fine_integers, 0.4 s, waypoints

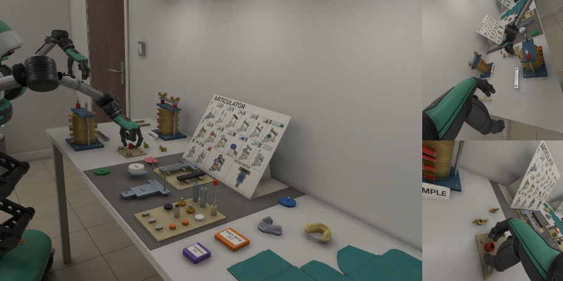R 630 -33 28, 0 0 -100, 95 -32 0, 35, tips 15 22 124, 24 72 125, 6 72 126, -10 40 66, -21 39 60. L 369 350 263, 0 -1 -100, -86 52 0, 64, tips 15 -7 124, 24 -86 125, 6 -86 126, -10 -41 66, -21 -39 60. Base. Camera 650 -1449 513, 22 93 -31, 98 -21 6
62986,-3261,2759,-25512,-18263,-28,3463,1454,2242,12411,2397,7198,12533,615,7211,12552,-990,3978,6602,-2116,3891,5972,36929,34982,26310,15416,-27311,103,6356,1483,-737,12442,2387,-8576,12543,629,-8609,12563,-959,-4054,6628,-2096,-3898,5982,0,0,0

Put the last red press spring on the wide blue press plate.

62987,-3260,2770,-25513,-18259,-31,2068,1465,2869,12412,2397,6362,12536,613,6275,12555,-997,3983,6576,-2096,3931,5952,36930,34978,26311,15416,-27310,102,6339,1491,-678,12444,2385,-8634,12540,624,-8643,12565,-968,-4064,6551,-2160,-3905,5935,-2,-5,-1
